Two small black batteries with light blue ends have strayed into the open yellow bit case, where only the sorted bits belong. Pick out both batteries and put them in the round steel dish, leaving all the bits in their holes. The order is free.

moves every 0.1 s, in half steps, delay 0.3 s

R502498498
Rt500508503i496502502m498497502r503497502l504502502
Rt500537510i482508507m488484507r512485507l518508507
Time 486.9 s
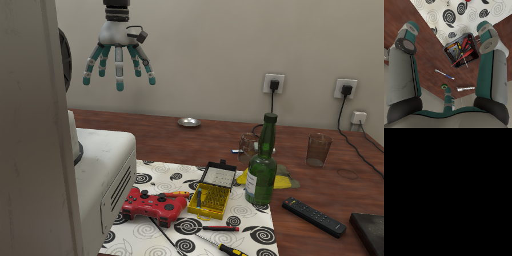C522 R452545452500600500400500509158t500410647i585472647m553573647r447573647l415472647e454433363

Rt500569507i461516510m475466510r526467510l538517510
Rt500591489i450520507m468457507r533458507l549522507
Rt500578476i455517502m470460502r531461502l544519502
Rt500545479m482475499r519476499
Ri494503500m496495500r504495500l506503500
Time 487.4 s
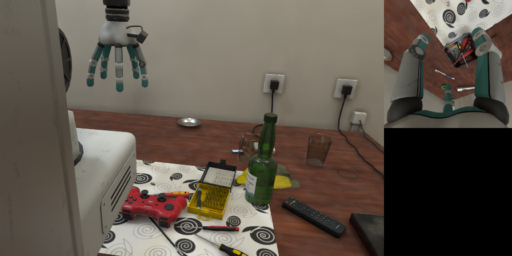C522 R452545452500600500400500509136t500432654i576476651m547565651r453565651l424476651e454433363

Rt500505496i497501499m499498499r501498499l503501499
Rt500497502i494501492m497496492r502495492l507500492
Rt500491506i490500474m496494475r503492474l510498475
Rt500481512i497497459m500499458r499498458l504495459
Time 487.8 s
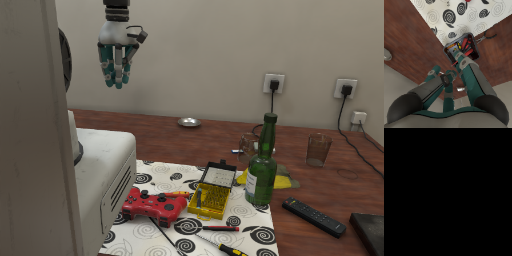C522 R452545452500600500400500509035t500520635i528495656m516523656r485525656l470497656e454433363

Rt500483510i504496464m503504464r496504462l496494464
Rt500486508i509496477m503506475l492495477
Rt500494503m502503491r498503491l494498491
Rm502502497r498502497
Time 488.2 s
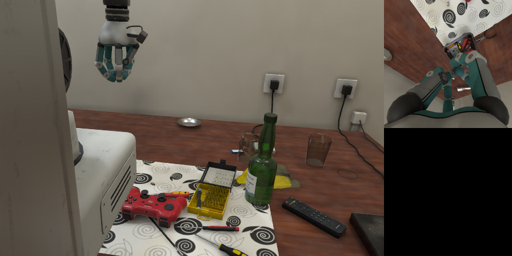C522 R452545452500600500400500509021t500516638i517496632m513516634r487516634l483496632e454433363

Rt500497501i499500500m501501498l498500498
Rt500489504i495501502
Rm500501499
Rt500489503i495501502
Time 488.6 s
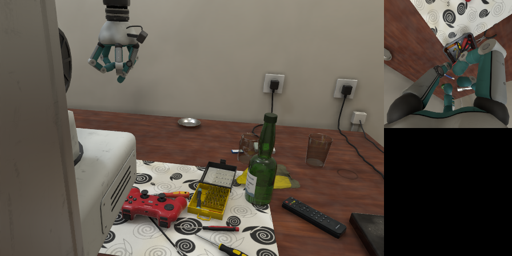C522 R452545452500600500400500509019t500501646i525492609m515521609r485521609l475492609e454433363

Rt500489503i495502501
Rt500489502i495502501
Rt500489502i495502501
Rt500489502i495502501
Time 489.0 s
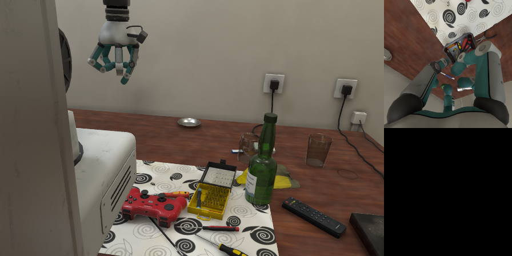C522 R452545452500600500400500509026t500490650i521493611m516522608r484522608l474492608e454433363

Rt500489501i495502501
Rt500489501i495502501
Rt500489500i495501501
Rt500489500i495501501
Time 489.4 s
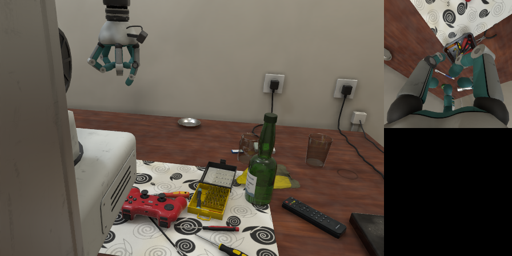C522 R452545452500600500400500509036t500476653i515495613m516522608r484522608l474492608e454433363

Rt500489499i495501500
Ri495502500
Rt500497499i495502500
Rt500502498i495502500
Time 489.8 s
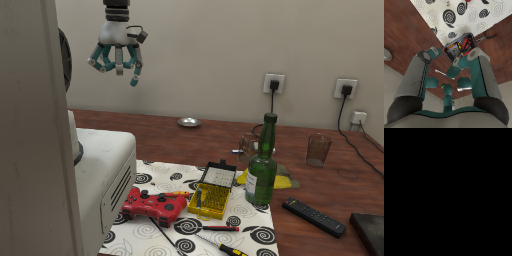C522 R452545452500600500400500509045t500462653i509497614m516522608r484522608l474492608e454433363

R502496496t500504498i495502500
R504496494t500504498i495502500
Rt500505498i495502500
R502498498t500505498i495501499
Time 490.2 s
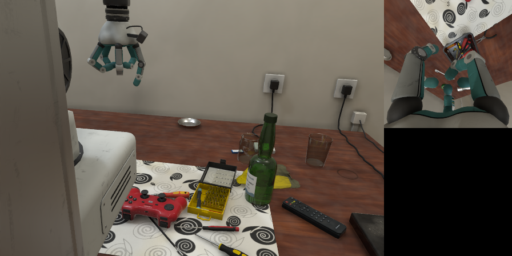C522 R452545452500600500400500509049t500457652i503499615m516522608r484522608l474492608e454433363

Rt500505498i494501499
R506500494t500505497i495501499
R525506477500504502500t500504497i495502499
R546510461500508504500t500504497i495502499
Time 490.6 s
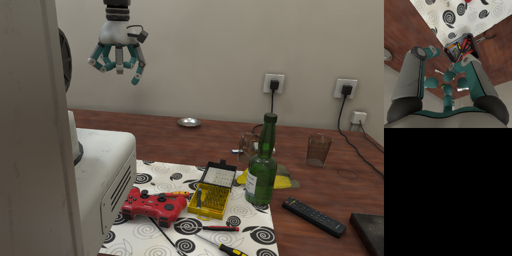C522 R453544452500600500400500509045t500463649i498501615m516522608r484522608l474492608e454433362

R565512446500512506500t500503498i496501500
R578516434500514506500i498501502
R582516428500514508500i500500503
R584516429500514508500i501500504
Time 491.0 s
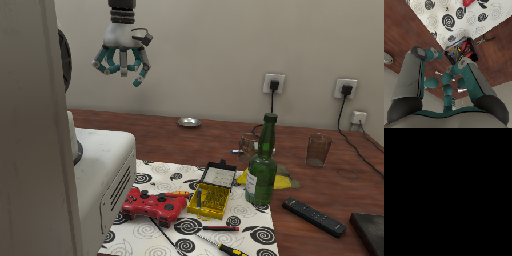C522 R456546449499600499401499511041t500468646i493502614m516522608r484522608l474492608e456432360

R584518429500514506500i501500504
R584518429500514506500i501500504
R584516429500514506500i501500504
R582516430500516506500i501499504
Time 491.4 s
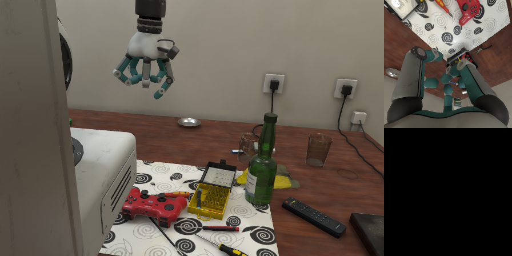C522 R473549435493600500402493521040t500470645i490503616m516522608r484522608l474492608e461429352

R578516432500514504500i501499504
R572516438500512504500i501499504
R561512447i501500504
R546510459i502500504
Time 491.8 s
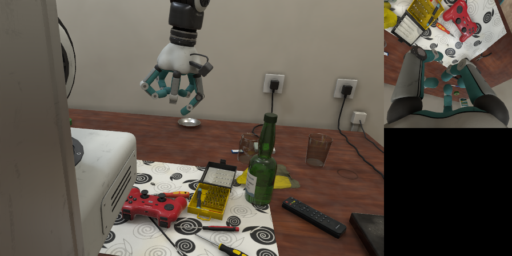C522 R493554419487599501406488533040t500470645i492503622m516522608r484522608l474492608e466428347

R523504477i502500504
Ri502499504
R500498500i502499504
Ri502499504
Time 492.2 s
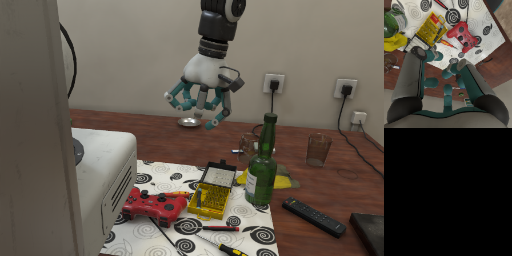C522 R506557408485599502409485538040t500470645i493502626m516522608r484522608l474492608e471428344

Ri502499504
Ri502499504
Ri502499504
Ri503499504
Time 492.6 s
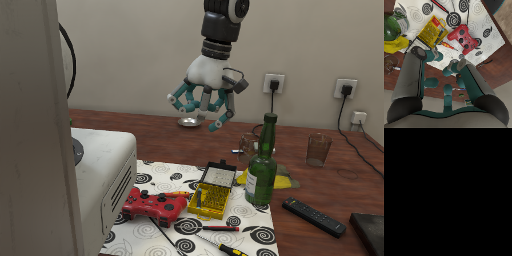C522 R508557407486599502408486538040t500470645i496501632m516522608r484522608l474492608e471428344

Ri503499504
R498500500i503499504
Ri503499504
Ri503499503
Ri504499503
Ri504499503
R500502498i503499503
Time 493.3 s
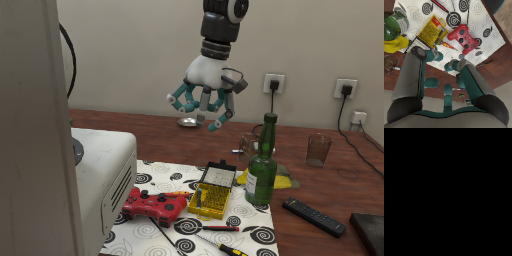C522 R507557407486599502408486538040t500470645i501499640m516522608r484522608l474492608e471428345

R500510498i502499503e500512498
R500522498i502499502e498526498
R500534498i501500501e498538498
R500544498e502542502
R500552498e506544506
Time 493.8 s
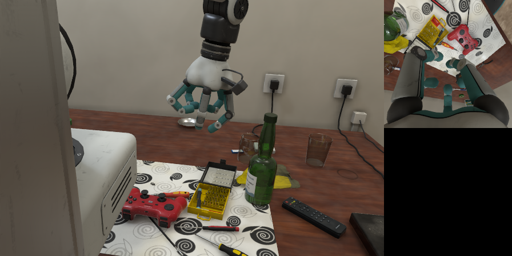C522 R507558407486599502408486538040t500470645i506498645m516522608r484522608l474492608e471429345

R500548498e504542504
R500540498e500540500
R500538498e500540498
R500538498e500540500
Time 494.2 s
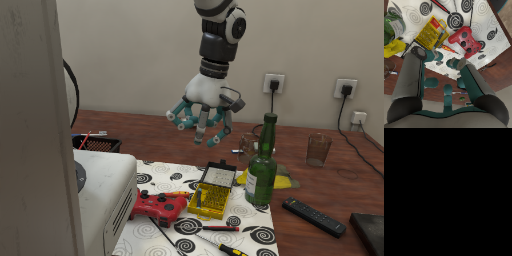C522 R507568407486599502408486538040t500470645i507498646m516522608r484522608l474492608e471438345

R500536500e500540498
R500538500e498540498
R500540498e500542498
R500542498e500542500
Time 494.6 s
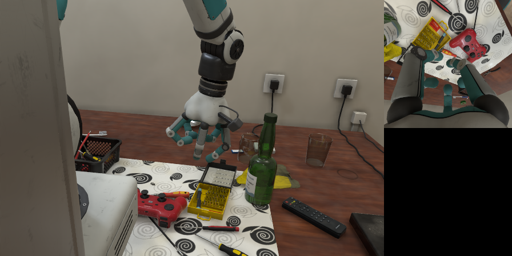C522 R507576407486599502408486538040t500470645i507498646m516522608r484522608l474492608e472447346

R500540498e500542498
R500540498e500542500
R500538498e500540498
R500538498e500540500
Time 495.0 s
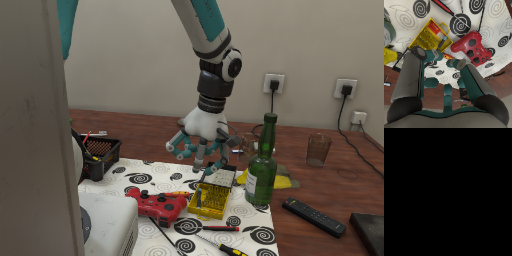C522 R507587407486599502408486538040t500470645i507498646m516522608r484522608l474492608e472456345

R500536500e500540498
R500530500e496538494
R500518498e494528494
R500506498
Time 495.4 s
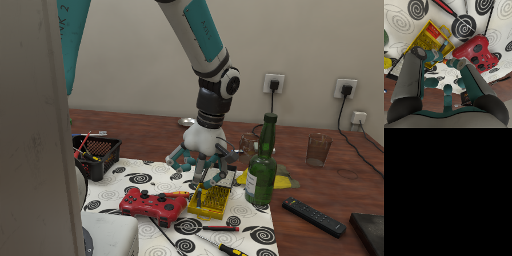C522 R507596407486599502408486538040t500470645i507498646m516522608r484522608l474492608e471465345

hold
hold
hold
hold
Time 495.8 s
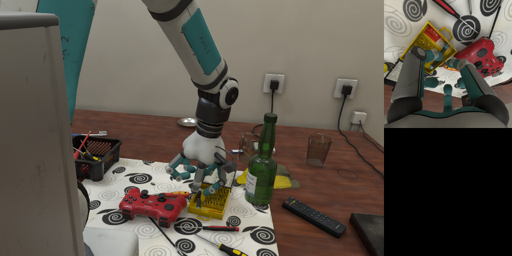C522 R507600407486599502408486538040t500470645i507498646m516522608r484522608l474492608e471471344

R500512496t500502499
R502526492
R502530494500502500500
R500530498
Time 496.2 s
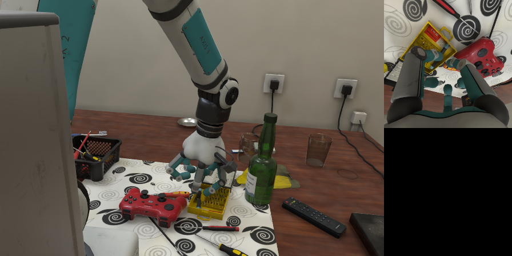C522 R507600407486599502408486538040t500470645i507498646m516522608r484522608l474492608e471471345

R498528498
R498522498
R500518498
R500514500
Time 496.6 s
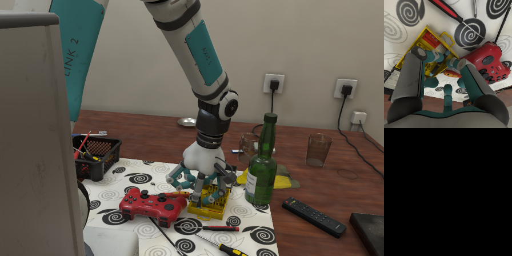C522 R508606406486599502409486538038t500472644i507498646m516522608r484522608l474492608e473472348

R500506500
Rt500500499
Ri501499501
Rt500499499i502499501
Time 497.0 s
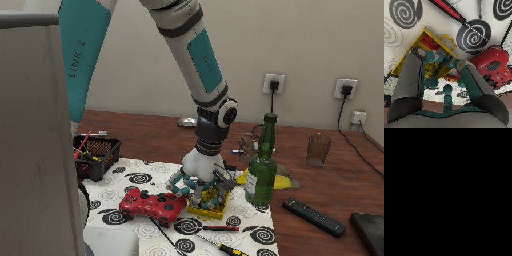C522 R508611406486599502409486538038t500473643i507498646m516522608r484522608l474492608e475473350

hold
R500500498t500502502i503499501
Rt500502502i503498502
Rt500502502i504498502
Rt500502502
Rt500502502
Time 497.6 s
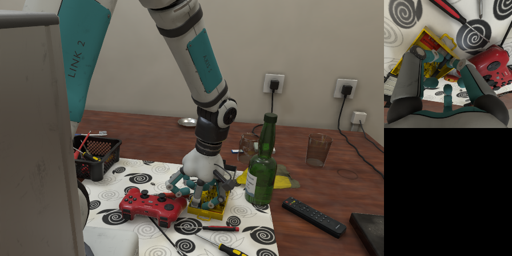C522 R508611406486599502409486538038t500472643i507498646m516522608r484522608l474492608e475473350

Rt500502502i502499501
Rt500502502i501499501
Rt500502502i499500500
Rt500502502i498500499
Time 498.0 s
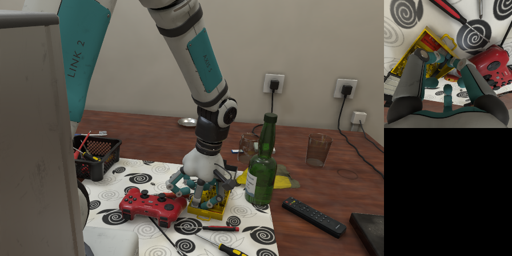C522 R508610406486599502409486538036t500476645i509497647m516522608r484522608l474492608e475473350

Rt500502501i496499498
Rt500501501i496497498
Ri496497498
Ri497497499
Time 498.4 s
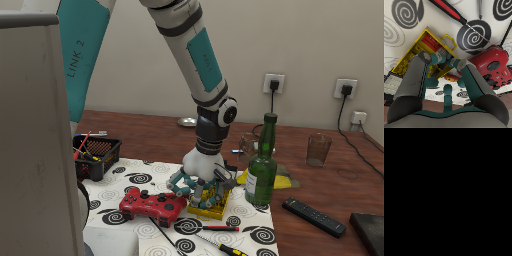C522 R508610406486599502409487538034t500479647i509499647m516522608r484522608l474492608e475473350

Ri499496500
Ri500496501
Ri501495501
Ri501495502
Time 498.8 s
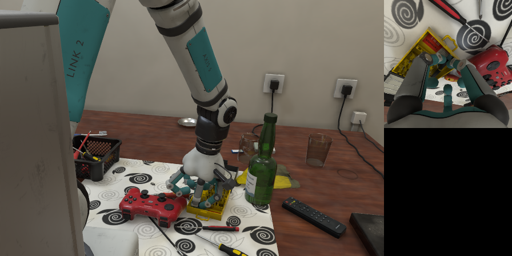C522 R508610406486599502409487538033t500480647i507499646m516522608r484522608l474492608e475473350

Ri501495502
Ri501495502
Ri502495501
Ri501495501
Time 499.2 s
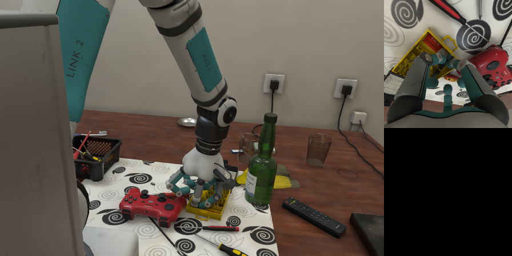C522 R508610406486599502409487538033t500480647i507499646m516522608r484522608l474492608e475473350

Ri501495500
hold
Rt500508497
hold
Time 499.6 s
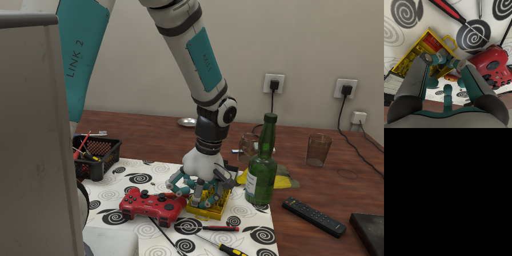C522 R508610406486599502409487538033t500480647i507499647m516522608r484522608l474492608e475473350

Rt500507497i500496501
Ri499496501
Ri497497500
hold
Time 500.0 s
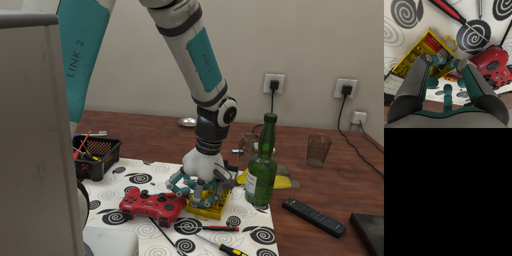C522 R508610406486599502409487538032t500482646i508499646m516522608r484522608l474492608e475473350

Ri498496500
Ri500496501
Ri501495501
hold
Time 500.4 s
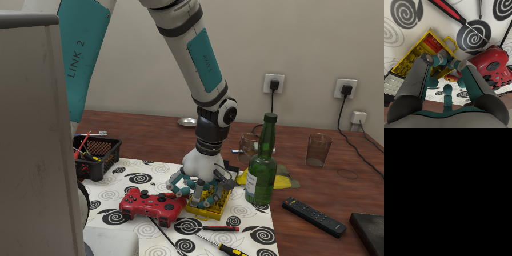C522 R508610406486599502409486538031t500483646i507501646m516522608r484522608l474492608e475473350

hold
hold
hold
hold
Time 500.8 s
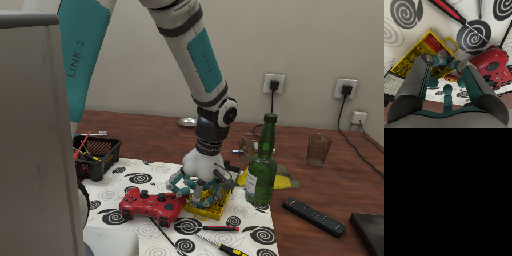C522 R508610406486599502409486538031t500483646i508501646m516522608r484522608l474492608e475473350

hold
hold
R498500498
R498498498
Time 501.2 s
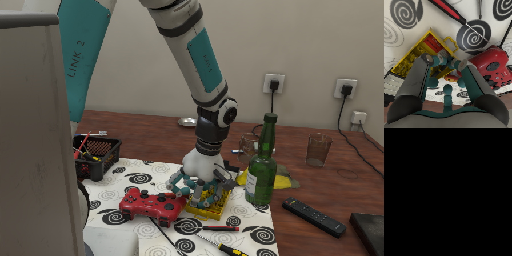C522 R508610406486599502409486538031t500484646i508501646m516522608r484522608l474492608e475473350

R498492500
R500486500
R502478498i499496501
R500470498i498496500
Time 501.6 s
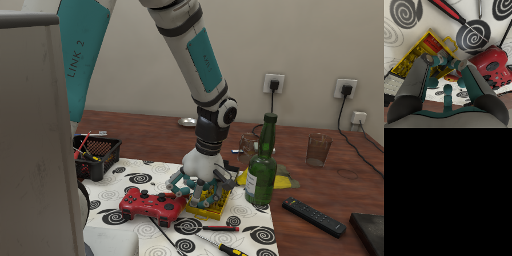C522 R508610406486599502409486538031t500484646i508501646m516522608r484522608l474492608e475473350

R500464498
R500464500i497497499
R500472498
R500480498
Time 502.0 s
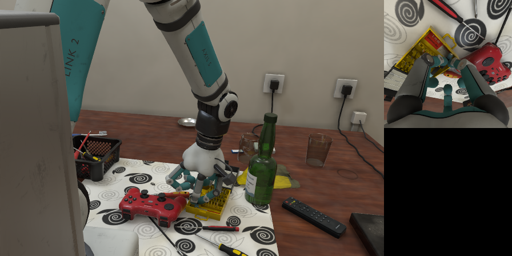C522 R508606406486599502409486538030t500485645i509499647m516522608r484522608l474492608e473472347

hold
hold
Ri501500500
hold
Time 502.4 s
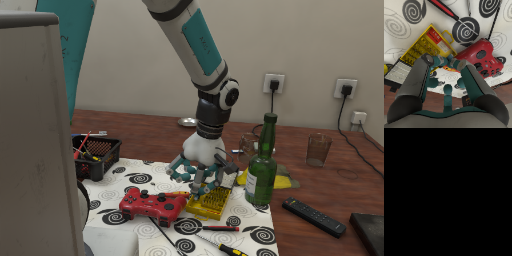C522 R508600406486599502409486538030t500485645i507500646m516522608r484522608l474492608e471470344

hold
Rt500507501i503498495
Rt500513502i511495478
Ri518493464
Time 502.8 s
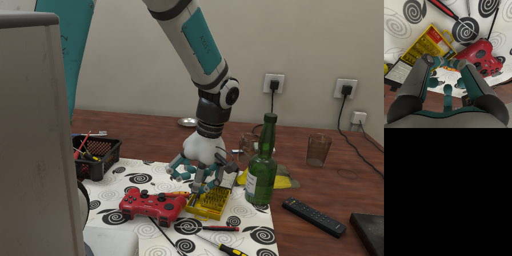C522 R508600406486599502409486538029t500486645i507499646m516522608r484522608l474492608e470470344

hold
Rt500504499
hold
Ri503499498
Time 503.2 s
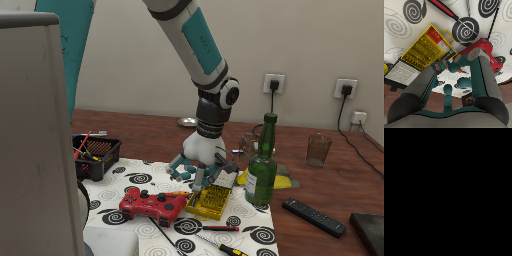C522 R508600406486599502409486538021t500498647i517495618m516522608r484522608l474492608e471470344

Ri501499499
hold
Ri498501501
Ri498501501
Ri500500502
Ri503499503
hold
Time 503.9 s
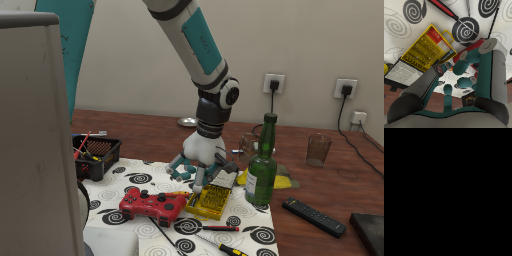C522 R508600406486599502409486538020t500500646i525492609m516522608r484522608l474492608e471470344

Ri503499503
hold
Ri501499502
Ri501500502
Ri501500502
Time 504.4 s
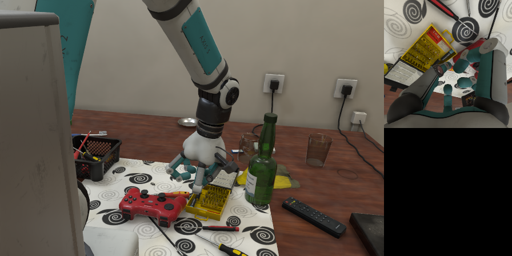C522 R508600406486599502409486538020t500500646i527491612m516522608r484522608l474492608e471470344

Ri501500502
hold
Ri501500502
R502498502502500498500i502499504
R503496520506502492500
R506496540511506485500i502499504
R509498555513510477500i502499504
R511498563516512473500
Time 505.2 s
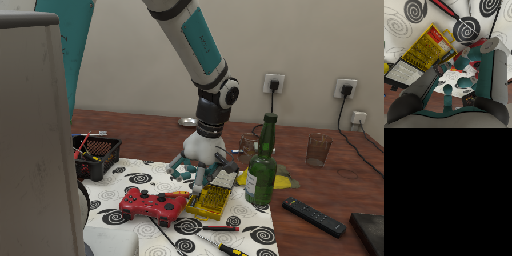C522 R508600407487599503409487539020t500500646i530490618m516522608r484522608l474492608e470470344

R510496565518510471500i502500504
R511496561516510473500i502500504
R509496551513508477500
R506498538511506483500i502499504
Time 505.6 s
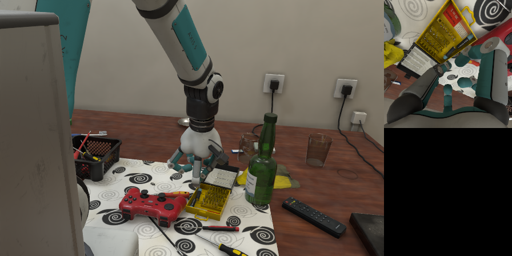C522 R510599418502599512410497543020t500500646i532490622m516522608r484522608l474492608e468470345

R503498518i502499503
R502498504i502499503
Ri503499503
R500498498500500498500i503499503
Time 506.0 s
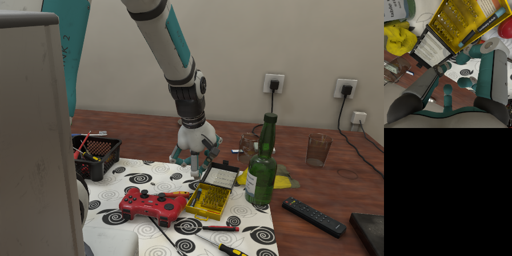C522 R512599430521595521413508549020t500500646i534489627m516522608r484522608l474492608e467471348

Ri503499503
Ri502499503
Ri502499503
Ri503499503
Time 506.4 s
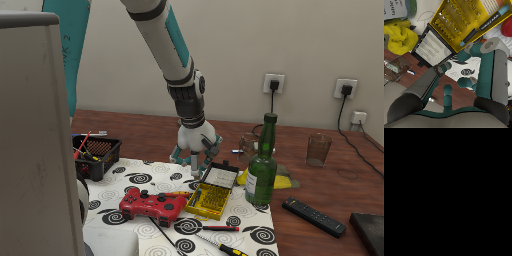C522 R512599431521595521413508549020t500500646i537488630m516522608r484522608l474492608e467471349

Ri503499503
Ri503499503
Ri503499503
Ri503499503
Ri503499503
Ri503499503
Ri504499502
Ri504499502
Ri504499502
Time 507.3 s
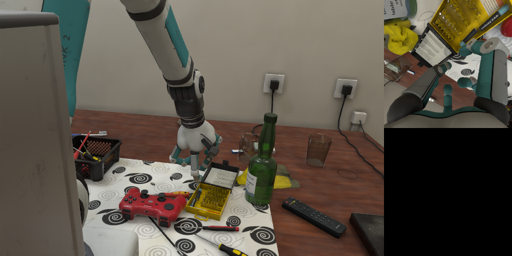C522 R512599431522595521413509549020t500500646i546485639m516522608r484522608l474492608e467471348

Ri504499502
Ri504499502
Ri504499502
Ri504499502
Ri504499502
Ri504498502
Ri504498501
Ri504498501
Ri504499501
